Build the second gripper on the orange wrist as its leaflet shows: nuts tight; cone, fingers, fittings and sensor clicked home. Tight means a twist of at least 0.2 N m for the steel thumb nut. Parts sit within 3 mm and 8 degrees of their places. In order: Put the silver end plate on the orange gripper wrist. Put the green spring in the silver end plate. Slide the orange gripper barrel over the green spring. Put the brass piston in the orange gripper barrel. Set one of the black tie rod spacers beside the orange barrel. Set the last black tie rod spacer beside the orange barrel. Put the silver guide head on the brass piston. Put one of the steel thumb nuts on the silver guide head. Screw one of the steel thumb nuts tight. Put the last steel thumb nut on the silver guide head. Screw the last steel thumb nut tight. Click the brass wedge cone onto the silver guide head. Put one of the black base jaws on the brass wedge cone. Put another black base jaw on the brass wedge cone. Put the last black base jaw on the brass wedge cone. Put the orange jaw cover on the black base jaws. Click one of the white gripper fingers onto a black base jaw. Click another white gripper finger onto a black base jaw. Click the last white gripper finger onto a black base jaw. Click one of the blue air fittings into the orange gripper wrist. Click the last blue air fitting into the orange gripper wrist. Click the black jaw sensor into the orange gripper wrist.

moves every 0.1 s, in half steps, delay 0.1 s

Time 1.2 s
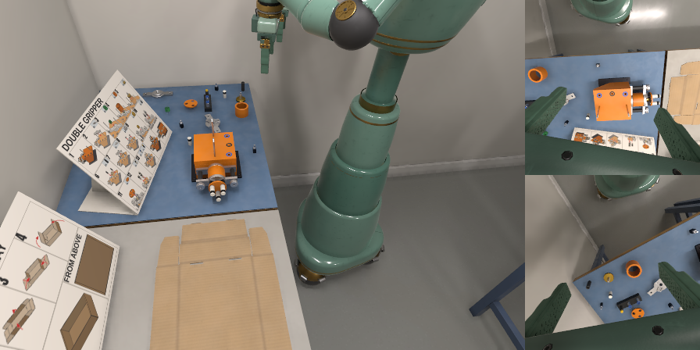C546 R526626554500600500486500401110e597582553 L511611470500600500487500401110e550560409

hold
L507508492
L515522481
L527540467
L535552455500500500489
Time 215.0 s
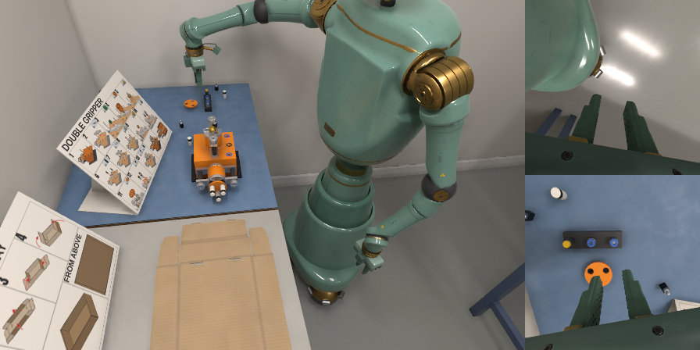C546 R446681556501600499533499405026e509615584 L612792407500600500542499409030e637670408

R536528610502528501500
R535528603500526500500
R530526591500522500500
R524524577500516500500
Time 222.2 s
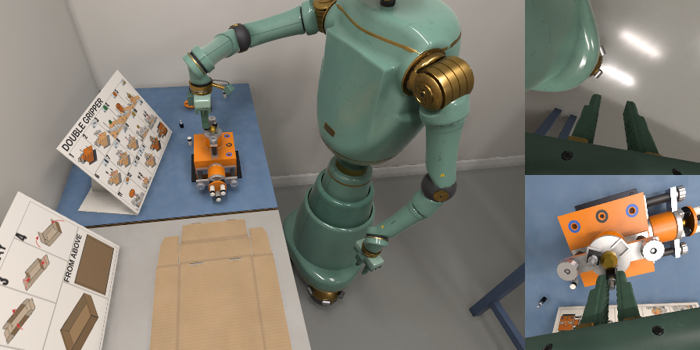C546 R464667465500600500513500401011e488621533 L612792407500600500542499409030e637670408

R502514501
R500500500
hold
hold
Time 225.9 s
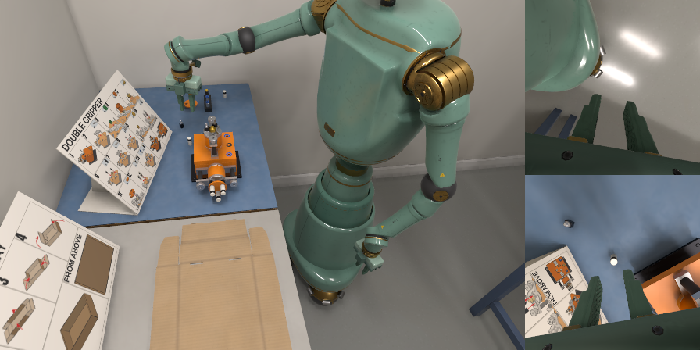C546 R442675500501600500599499485028e494630548 L612792407500600500542499409030e637670408

R466532554501436503500
R465536556501438503500
R467542553499442502500
R471544546500448500500
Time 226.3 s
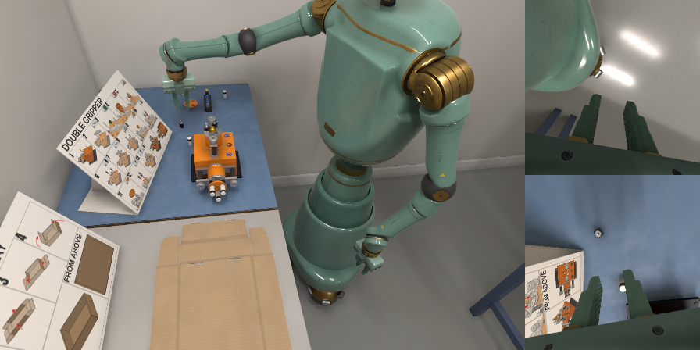C546 R435683512500600500595500531028e496632550 L612792407500600500542499409030e637670408

R477544535502458501500
R483540523501472503500
R493534510501486503500
R496524503
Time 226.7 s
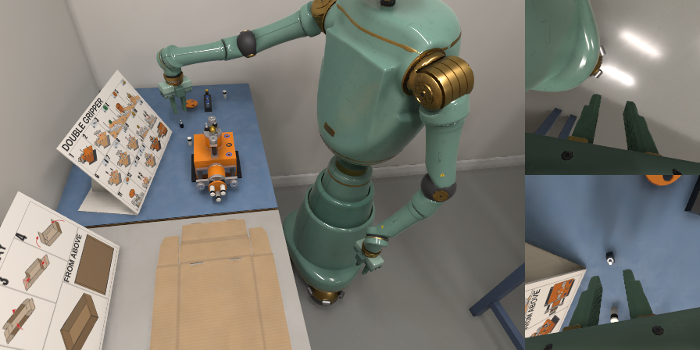C546 R430692520501600500581499559028e496633548 L612792407500600500542499409030e637670408

R499512502
R500502500
hold
hold
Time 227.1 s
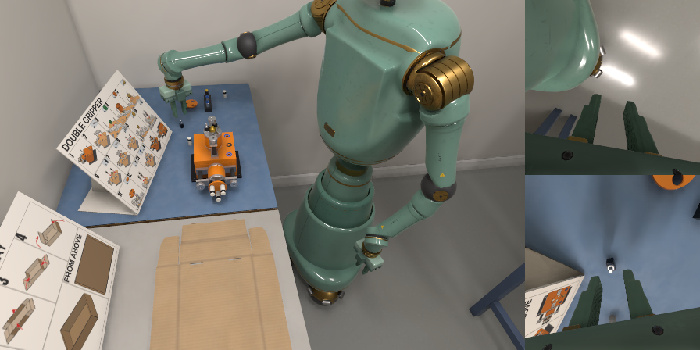C546 R429696520500600500579500561028e496634547 L612792407500600500542499409030e637670408

hold
R498518499
R496536500497498501500
R498542499
R500538500
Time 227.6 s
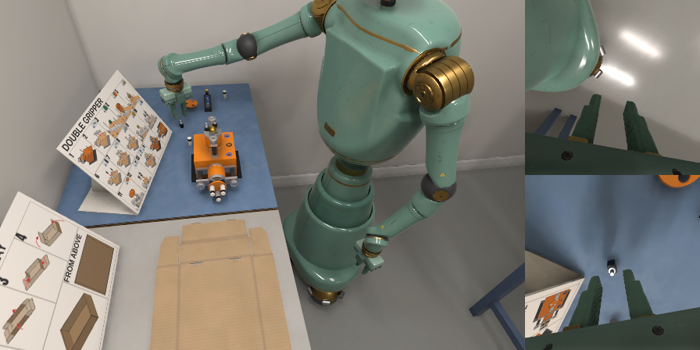C546 R429700520500600500579500561028e496635545 L612792407500600500542499409030e637670408

R500530500
R500520500
R499510502
R500506500
